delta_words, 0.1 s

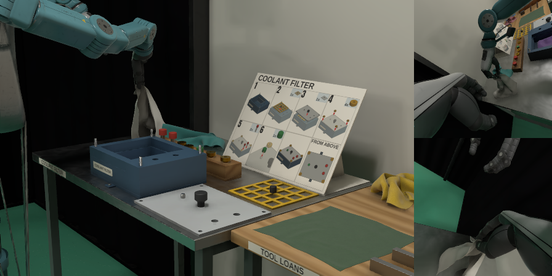R -234 308 1999, 1 100 3, -16 -2 99, 0, tips 15 43 122, 21 56 125, 4 55 123. L -388 198 2076, 0 100 0, -100 0 4, 47, tips 15 -16 124, 21 -78 125, 4 -79 126. Base. Camera 511, 0 24 97, 100 0 0

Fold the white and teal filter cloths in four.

R right 0t502509496i499490496m500499500 L right 0 open 1t500500500i500501500m500501500 B500500500
